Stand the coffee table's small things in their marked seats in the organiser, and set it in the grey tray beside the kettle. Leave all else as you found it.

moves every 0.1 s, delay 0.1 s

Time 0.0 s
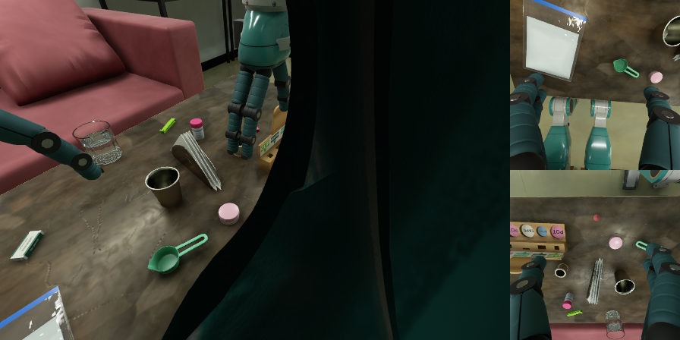C543 R504545326500600500450500414126t500425646i512574647m488574647e558443355 L446537277499600500550500587126t500575645i512426647m488426647e404488216 E440543

hold
E507499
E526498
E553496
E584494
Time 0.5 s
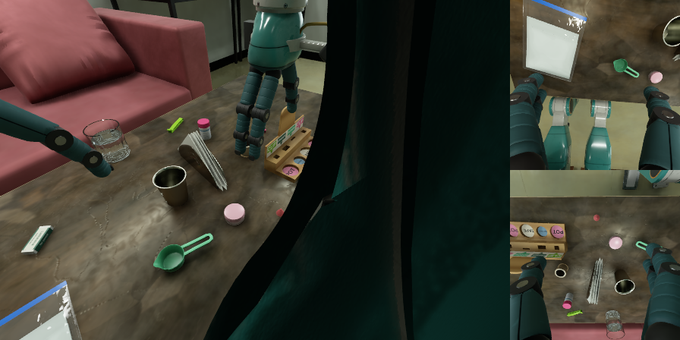C543 R507545326500600500447500415126t500425646i512574647m488574647e561443353 L447538278499600500552500585126t500575645i512426647m488426647e403488219 E443542

E612491
E636490
E653488
E662488
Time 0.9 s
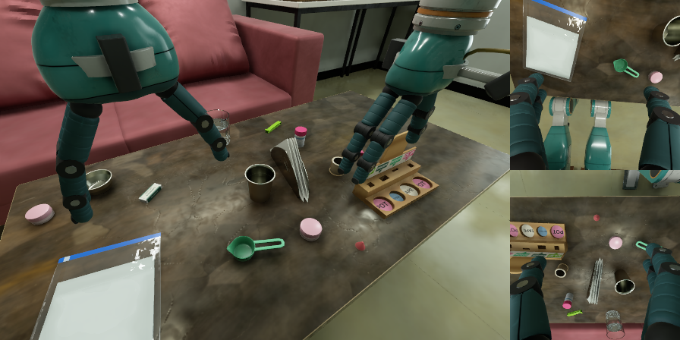C540 R549546312500600500416500446126t500425646i512574647m488574647e610444313 L475539294499600501584500555126t500575645i512426647m488426647e409489259 E471540

E663487
E655488
E641489
E619491
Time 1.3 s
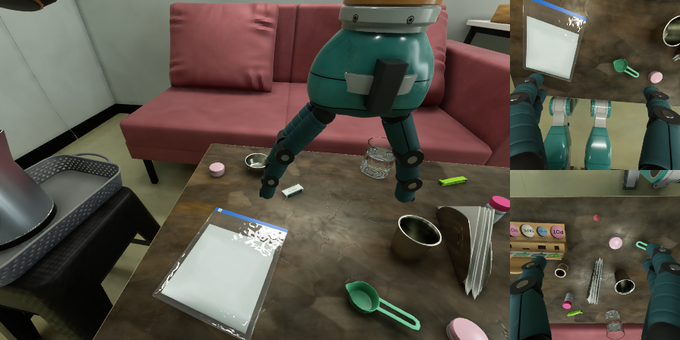C538 R590549263500600500401500512126t500425646i512574647m488574647e638447225 L522541296500600501599500489126t500575645i512426647m488426647e449491311 E511537

E591493
E559496
hold
hold
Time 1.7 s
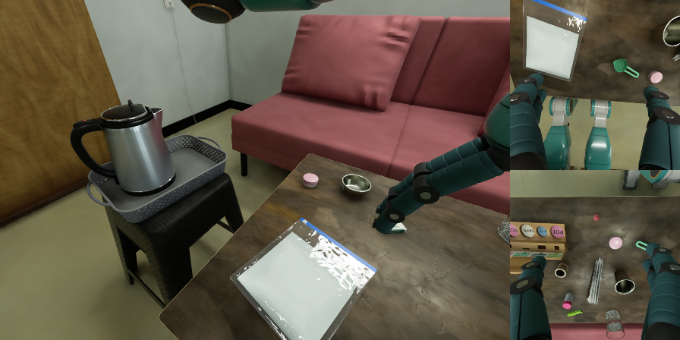C536 R599552221500600500415500553126t500425646i512574647m488574647e626450166 L552545280500600501585500447126t500575645i512426647m488426647e493495325 E533536

hold
hold
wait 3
B499498497
B497493490
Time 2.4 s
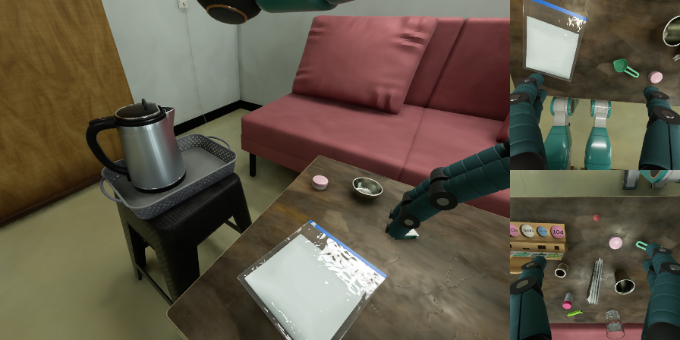C536 R592548219500600500418500557126t500425646i512574647m488574647e616446163 L548541281500600501582500443126t500575645i512426647m488426647e490491328 E534536

B495486480
B493478470
B490473462
B489470457
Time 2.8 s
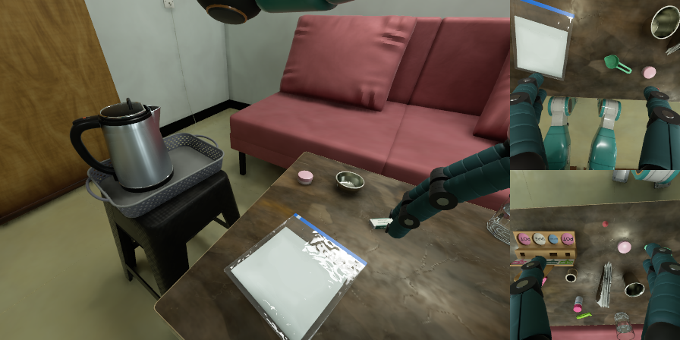C536 R596549214500600500418500557126t500425646i512574647m488574647e621448158 L552542276500600501582500443126t500575645i512426647m488426647e495492324 E534536

B488468454
B488467453
B488469455
B489472460
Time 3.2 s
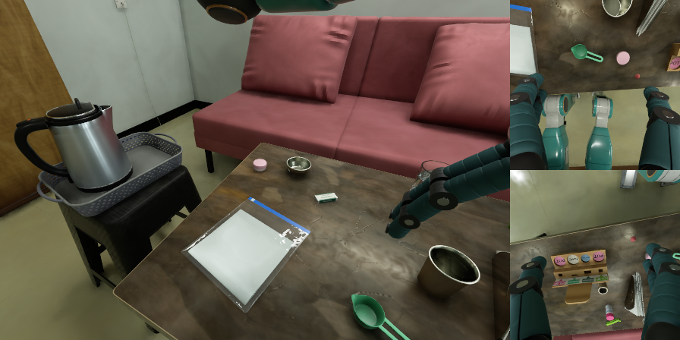C536 R592546211500600500419499559126t500425646i512574647m488574647e615444155 L549538274500600501581500442126t500575645i512426647m488426647e492488322 E534536

B491476466
B494482474
B496489484
hold
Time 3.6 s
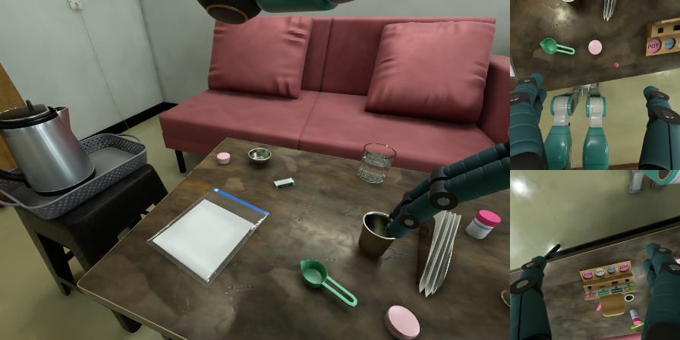C536 R595548212499600500417499556126t500425646i512574647m488574647e620446156 L551540273500600501583500444126t500575645i512426647m488426647e493490320 E534536

hold
hold
hold
hold
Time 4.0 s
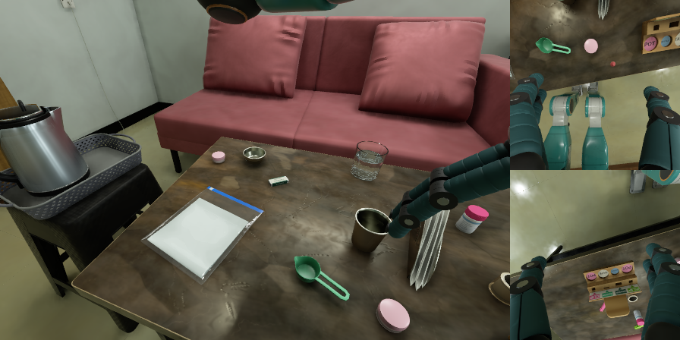C536 R598549218500600500417500556126t500425646i512574647m488574647e623447162 L553542279500600501583500445126t500575645i512426647m488426647e496492325 E534536

R500501500e500500501 L500501500
R500506500e501497508 L499507500e501504501
R500515500e502485527 L499515499e502511503
R500522501e500466563 L500522499e503518503
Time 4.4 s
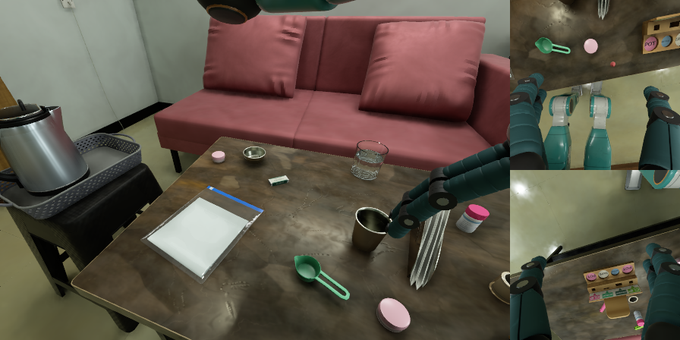C536 R598550218499600500417500556126t500425646i512574647m488574647e624446164 L553543279500600501583500445126t500575645i512426647m488426647e496492326 E534536

R498528503502502501500e492459596 L500525500e502521503
R498527503501501501500e481471608 L500525501e502521503
R500521500498498501500e480492577 L500522501e502520503
R501515499e488505534 L501516501e503517503
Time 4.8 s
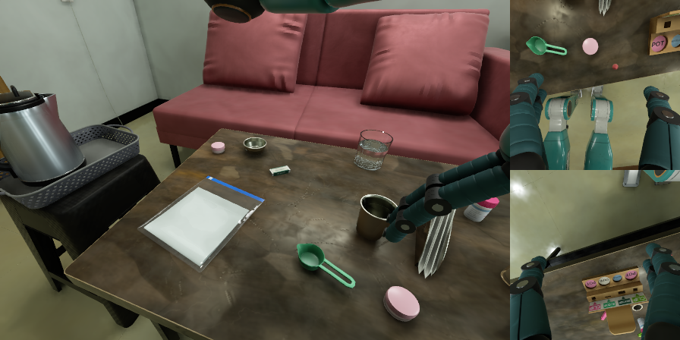C535 R596553216499600501419499558126t500425646i512574647m488574647e617425197 L551545277500600501583500444126t500575645i512426647m488426647e495493326 E534536

R501509499e494506509 L501508500e503510503
Re498502501
hold
hold
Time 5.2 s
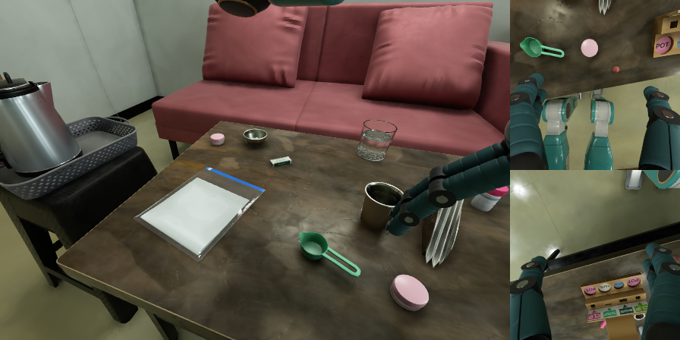C536 R599549215498600499418499557126t500425646i512574647m488574647e617418205 L555541277500600501582500443126t500575645i512426647m488426647e500489327 E534536

hold
L495498508500493500500t500498500i500502500m500502500
L489496517500486500500t500490500i500510500m500510500
L482497527500478500500t500488500i500512500m500512500
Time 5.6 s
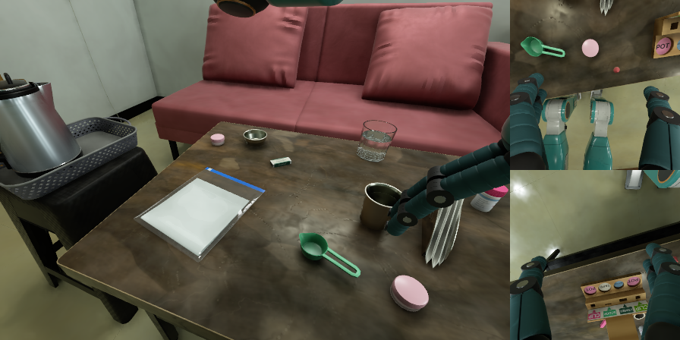C536 R599549215498600499418499557126t500425646i512574647m488574647e617419205 L555541278500600501585500447126t500575646i512426647m488426647e499489328 E534536

L476499537500471500500t500489500i500511500m500511500
L470501545500467500500t500492500i500511500m500511500
L467503550500465501500t500494500i500511500m500511500
L466505552499463501500t500494500i500511500m500511500
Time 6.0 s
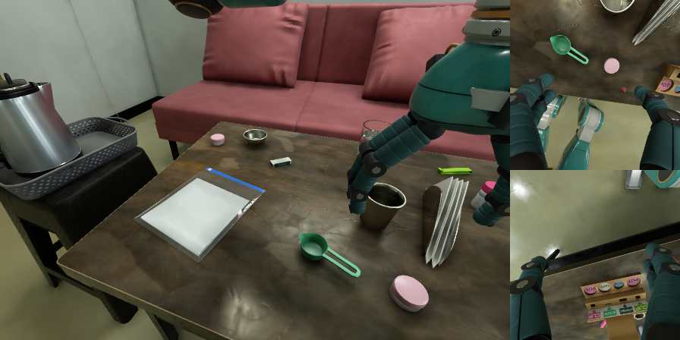C536 R599549215498600499418499557126t500425646i512574647m488574647e617419205 L544540294501600501599499484104t500561646i512440647m488440647e483490335 E534536

L467507552500464500500t500494500i500511500m500511500
L466508553500464500500t500493500i500511500m500511500
L466508552500464500500t500493500i500511500m500511500
L466509552500465500500t500492500i500510500m500510500
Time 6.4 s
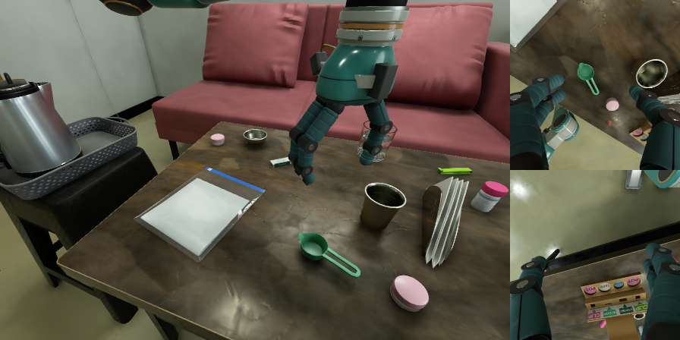C536 R599549215498600499418499557126t500425646i512574647m488574647e617419205 L530543317500600500592500539083t500554646i512454647m488454647e459489340 E534536

L466510553500465501500t500491500i500505500m500505500
L466511553500465501500t500491500i500504500m500504500
L466512552501465500500t500491500
L467512551501466500500t500500499i500504499m500504499
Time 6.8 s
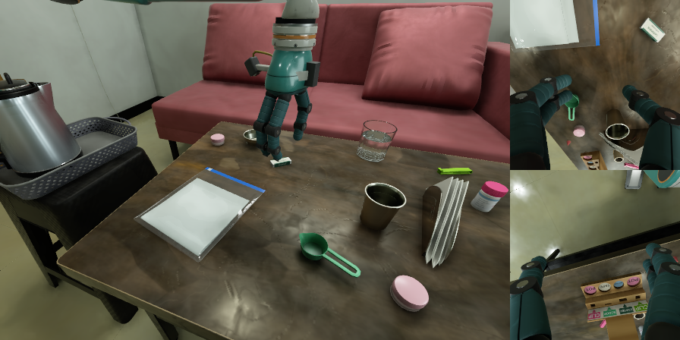C536 R599549215498600499418499557126t500425646i512574647m488574647e617419205 L515547340500600500559500581065t500544646i512462647m488462647e440486340 E534536

L467512552500465500500t500492499i500509499m500509499
L467513552500465500500t500498500i500501500m500501500
L466514551501465501500t500490499i500505500m500505500
L466515552501465501500t500499500i500496500m500496500
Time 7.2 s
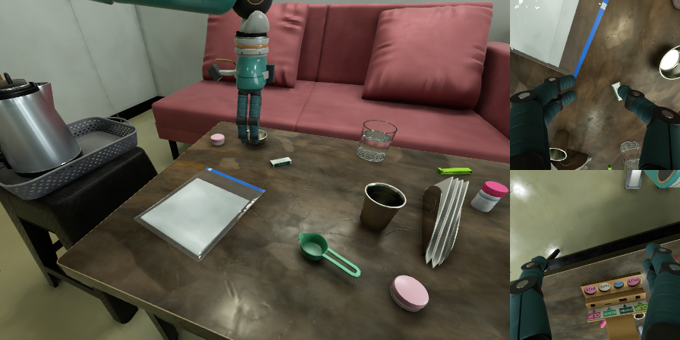C536 R599549215498600499418499557126t500425646i512574647m488574647e617419205 L500553362500600500511500599053t500538645i512468646m488468646e430484338 E534536

L467516552501465500500
L468517550501465500500t500503500i500496500m500496500
L468518550501465500500
L472518545501468500500t500501500
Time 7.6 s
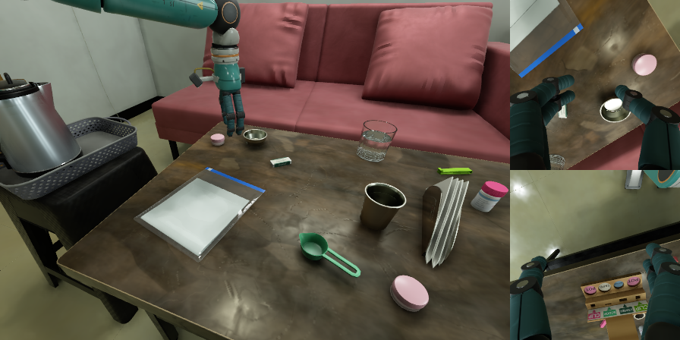C536 R599549215498600499418499557126t500425646i512574647m488574647e617419205 L485559385500600500458500591054t500536645i512465646m488465646e430486337 E534536

L477517537501472501500
L484513526501479501500
L490510517501486500500
L496506508501494500500
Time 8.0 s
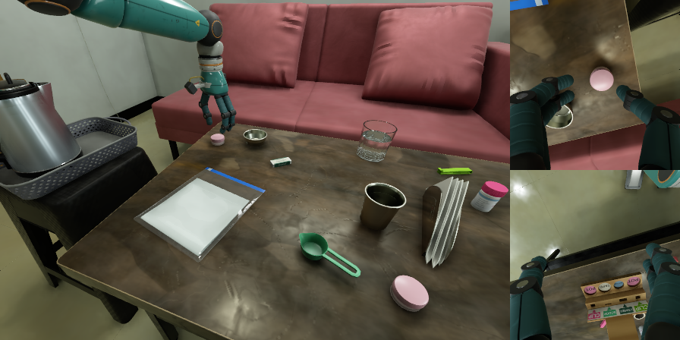C536 R599549215498600499418499557126t500425646i512574647m488574647e617419205 L475567401500600500425500566056t500537645i512464646m488464646e439489338 E534536

hold
L500500500
hold
hold
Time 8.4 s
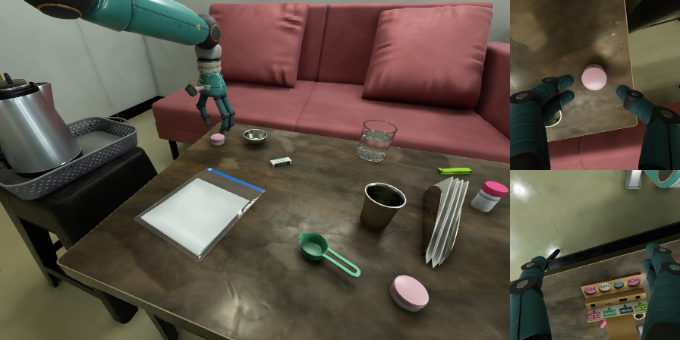C536 R599549215498600499418499557126t500425646i512574647m488574647e617419205 L474568403500600500421500561056t500537645i512464646m488464646e441490338 E534536

hold
L500507500t500498500i500501500m500501500
L500515500t500494500i500504500m500504500
L500516499t500498500i500501500m500501500
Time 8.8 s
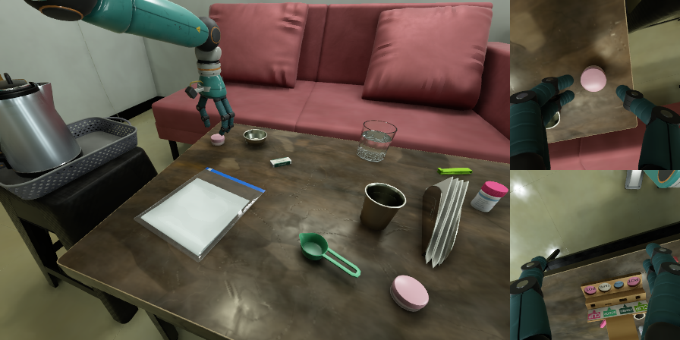C536 R599549215498600499418499557126t500425646i512574647m488574647e617419205 L474570403500600500421500562055t500536645i512465646m488465646e441491338 E534536

L500513500t500495500i500504500m500504500
L500512500t500502500i500499500m500499500
L500509500
L500505500i500499500m500499500
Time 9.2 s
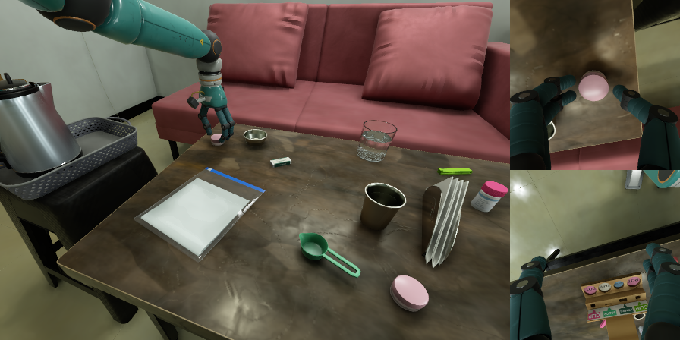C536 R599549215498600499418499557126t500425646i512574647m488574647e617419205 L474576403500600500421500562049t500533645i512467646m488467646e444494338 E534536

L500502500
hold
Lt500496500i500504500m500504500
Lt500495500i500505500m500505500
L500500500
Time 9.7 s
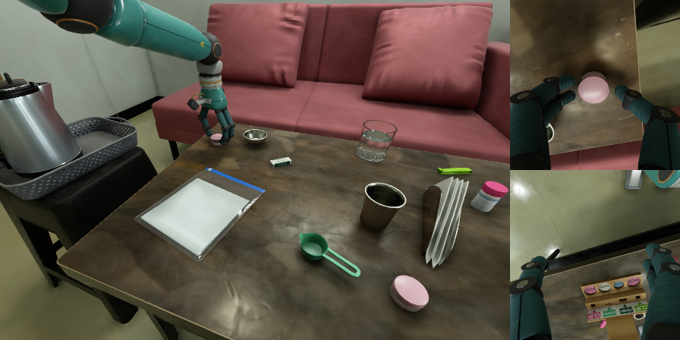C536 R599549215498600499418499557126t500425646i512574647m488574647e617419205 L474577403500600500421500562051t500535645i512467646m488467646e445494338 E534536

Lt500495500i500505500m500505500
Lt500495500i500505500m500505500
Lt500495500i500505500m500505500
Lt500495500i500505500m500505500
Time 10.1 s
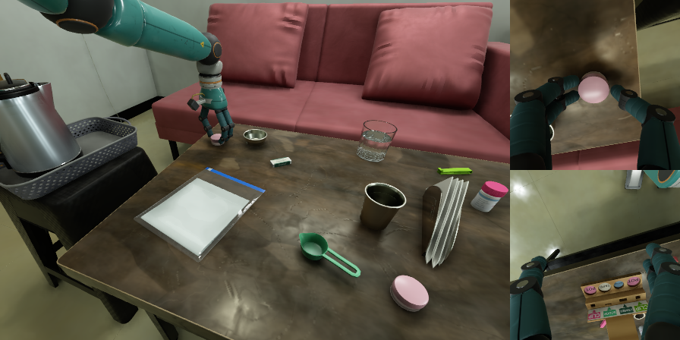C536 R599549215498600499418499557126t500425646i512574647m488574647e617419205 L474577403500600500421500562039t500529645i512472646m488472646e445494338 E534536

Lt500499500i500501500m500501500
Lt500495499i500503499m500503499
Lt500492497i500505498m500505498
L500499500t500491497i500506498m500506498
L500493500t500491497i500507498m500507498
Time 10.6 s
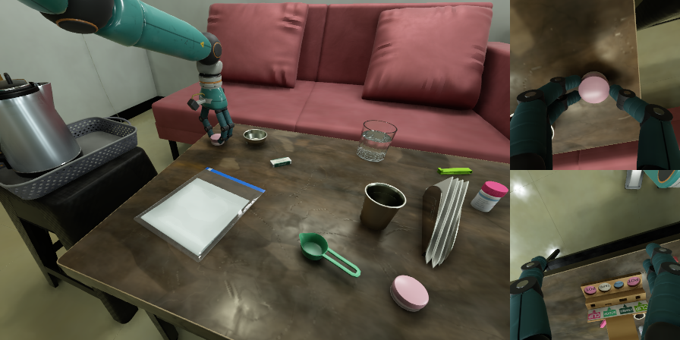C536 R599549215498600499418499557126t500425646i512574647m488574647e617419205 L474577403500600500421500562035t500527645i512474646m488474646e445494338 E534536

L499487500
L500485500t500492498
L500487500
L500493500
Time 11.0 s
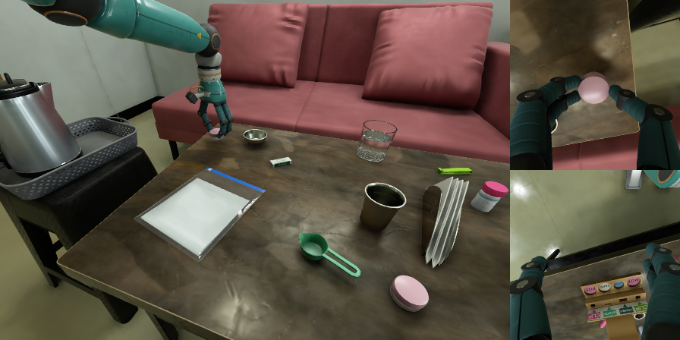C536 R599549215498600499418499557126t500425646i512574647m488574647e617419205 L473572403500600501421500562035t500526645i512474646m488474646e442492338 E534536

hold
L500500500
hold
E498499
E484499
E458499
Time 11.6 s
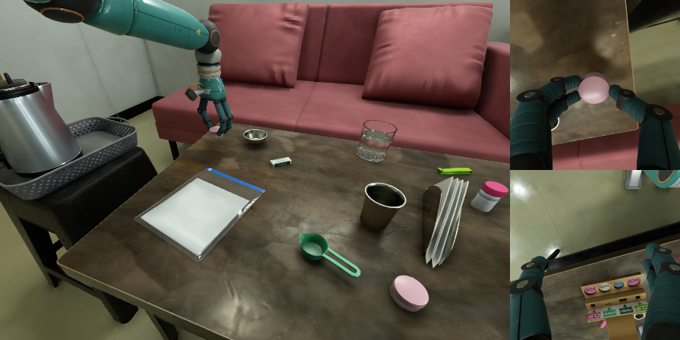C536 R599549215498600499418499557126t500425646i512574647m488574647e617419205 L473571403500600500421500562035t500526645i512474646m488474646e441491338 E534536

E425498
E394497
E370497
E356497
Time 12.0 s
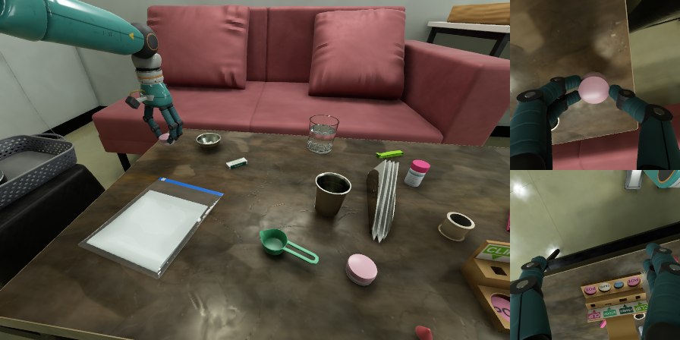C535 R598548237499600499408499539126t500425646i512574647m488574647e617417231 L436569396500600500410500544035t500526645i512474646m488474646e418490326 E519535

E353497
E362497
E382497
E412497
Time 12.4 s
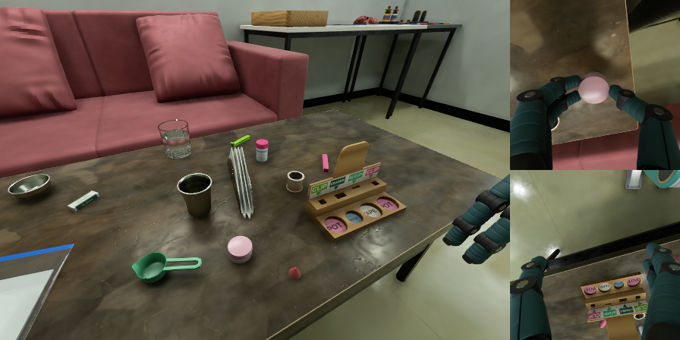C535 R576550291500600498403499478126t500425646i512574647m488574647e596420297 L353571324500600500401500483035t500526645i512474646m488474646e379492257 E483534

E448498
hold
hold
hold
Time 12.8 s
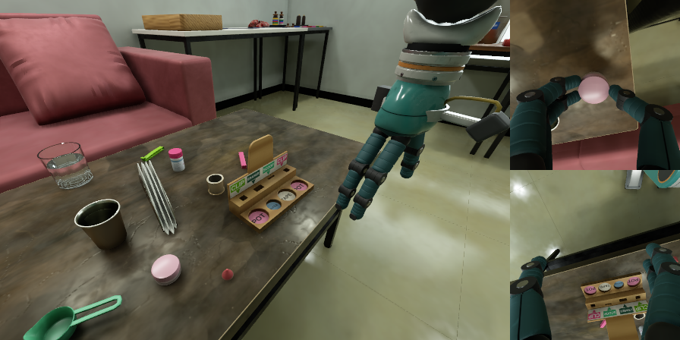C534 R548552313500600498416499445126t500425646i512574647m488574647e564421327 L327573266500600500414500450035t500526645i512474646m488474646e375493213 E466534

hold
hold
hold
L510495502500499500500
L521490504
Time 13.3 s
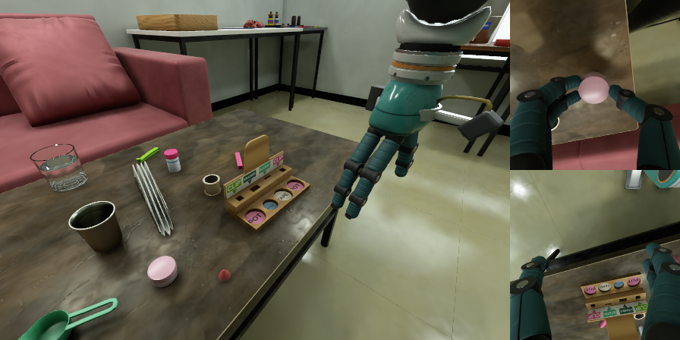C534 R547552314500600498417499444126t500425646i512574647m488574647e562421328 L327573263500600500415500448035t500526645i512474646m488474646e375493211 E466534

L534488506500498499500
L545487508
L554488509499498499500
L559489511499498499500
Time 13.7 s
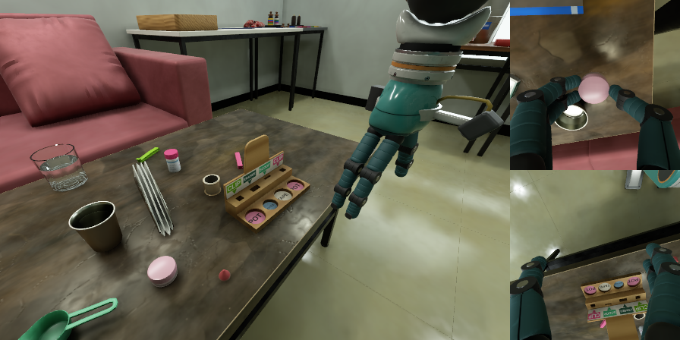C534 R547552314500600498417499444126t500425646i512574647m488574647e562421328 L343567267500600500416500446035t500526645i512474646m488474646e373491202 E466534

L560491512500498499500
L560492513500498499500
L561494514500498499500e501504507
L560495515500497499500
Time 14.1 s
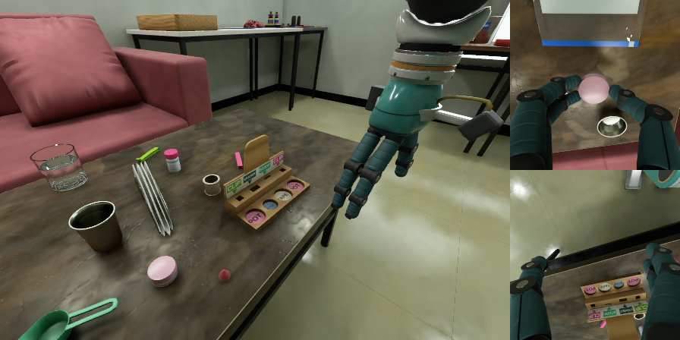C534 R547552314500600498417499444126t500425646i512574647m488574647e562421328 L369563272500600500418499443035t500526645i512474646m488474646e373491198 E466534

L559495515
L559495516500498499500
L559496517499498499500
L560498518499498500500
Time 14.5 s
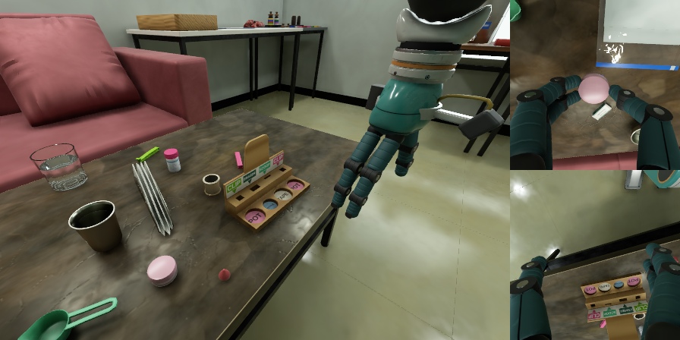C534 R547551314500600498417499444126t500425646i512574647m488574647e562421327 L395561279500600500420500440035t500526645i512474646m488474646e375495206 E466534

L559498519500498500500
L559499519500498499500
L558499520500498499500
L558500521500498500500e527514541
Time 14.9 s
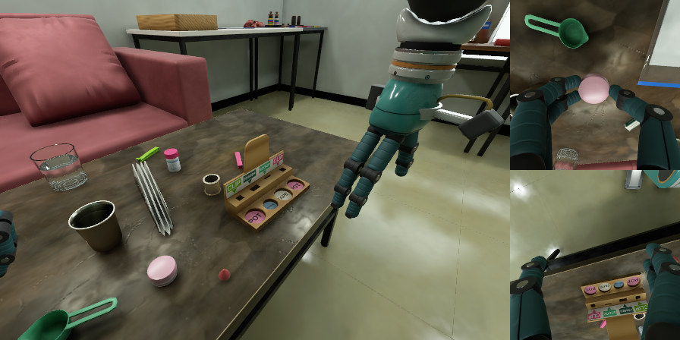C534 R547551314500600498417499444126t500425646i512574647m488574647e562421327 L420560287500600499422500438035t500526645i512474646m488474646e383504220 E466534

L558500522500497500500e532513541
L557500523e544524536
L557501524500498500500e556534530
L556503524500498500500e561531527
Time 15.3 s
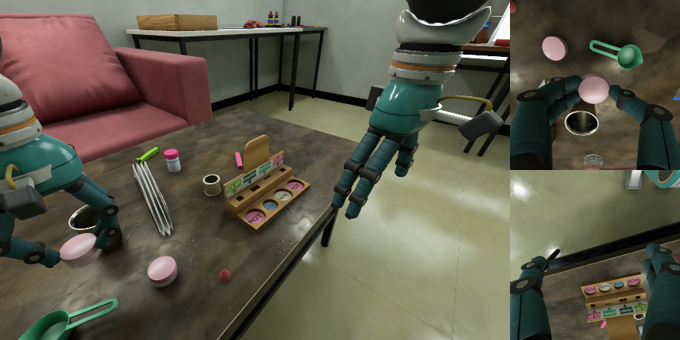C534 R547552314500600498417499444126t500425646i512574647m488574647e562421328 L446561297500600499424500435035t500526645i512474646m488474646e398512238 E466534

L556503526501498500500e561521526
L556503526501498500500e559511525
L555504527501497500500e557503524
L555505529501497500500e556495523
